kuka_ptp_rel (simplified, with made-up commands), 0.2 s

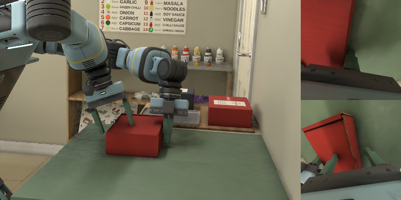R joints 138 16 -115 113 77 -67 9, 482 -34 859, 35 1 -94, -94 -2 -35, 85. L joints 112 2 -84 49 91 -78 -46, 634 -20 823, -1 -26 -97, 100 -1 -1, 0. Torso joints 358. Base. Camera 735 -1217 1192, -13 97 -20, 99 14 4

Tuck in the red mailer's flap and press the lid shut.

R: GRIP(84.1)
